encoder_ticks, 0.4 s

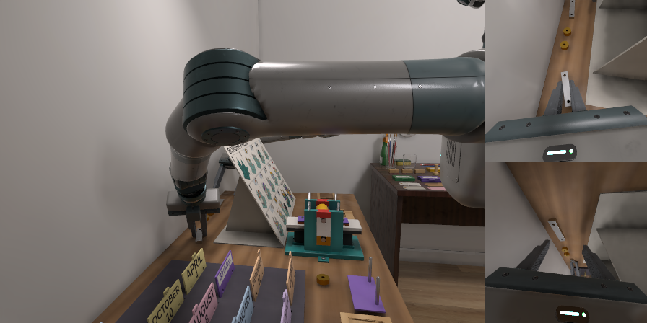R joints 80 33 -87 49 -51 70 -81, 787 -201 51, 4 69 -72, -100 6 0, 85. L joints 95 32 -119 87 -71 28 -20, 732 82 17, 26 -53 -81, -89 -45 0, 17. Torso joints 663. Camera 281 793 363, 39 -90 -17, -92 -39 -3
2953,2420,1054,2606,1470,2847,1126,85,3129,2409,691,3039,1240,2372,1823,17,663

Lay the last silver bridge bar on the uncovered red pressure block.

2943,2416,1057,2597,1472,2844,1113,85,3137,2413,698,3044,1247,2385,1816,0,663
